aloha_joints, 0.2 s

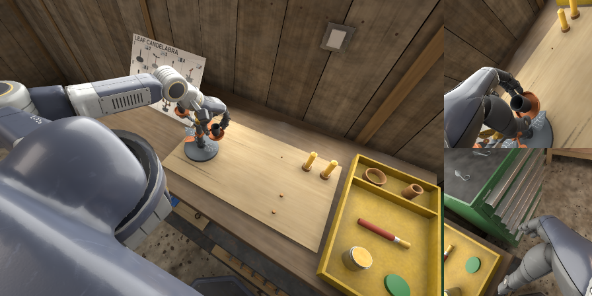R joints 82 5 -7 131 36 -110 35, 288 -406 204, 51 47 -72, 33 -88 -34, 96, tips 15 -12 123, 21 106 124, 4 106 125, -13 107 122, -28 104 102. L joints 93 88 -100 106 86 -44 -2, 435 382 191, 0 1 -100, -97 25 0, 42, tips 15 -18 124, 24 -75 125, 6 -76 126, -10 -40 66, -21 -39 59. Torso joints 654. Base. Head 41 51. Camera 89 51 689, 47 41 -78, 66 -75 0
[1.627, 1.533, -1.754, 1.842, 1.500, -0.760, -0.038, 0.44, 0.015, -0.018, 0.124, 0.024, -0.075, 0.125, 0.006, -0.076, 0.126, -0.010, -0.040, 0.066, -0.021, -0.039, 0.059, 1.425, 0.093, -0.124, 2.282, 0.625, -1.922, 0.615, 1.00, 0.015, -0.012, 0.123, 0.021, 0.106, 0.124, 0.004, 0.106, 0.125, -0.013, 0.107, 0.122, -0.028, 0.104, 0.102, 0.654, 0.000, 0.000, 0.000, 0.716, 0.898]

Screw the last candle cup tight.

[1.605, 1.573, -1.790, 1.935, 1.188, -0.783, 0.517, 0.45, 0.015, -0.017, 0.124, 0.024, -0.076, 0.125, 0.006, -0.076, 0.125, -0.010, -0.040, 0.066, -0.021, -0.039, 0.059, 1.425, 0.093, -0.124, 2.282, 0.626, -1.923, 0.616, 1.00, 0.015, -0.012, 0.123, 0.021, 0.106, 0.124, 0.004, 0.106, 0.125, -0.013, 0.107, 0.122, -0.028, 0.104, 0.102, 0.654, 0.000, 0.000, 0.000, 0.715, 0.898]
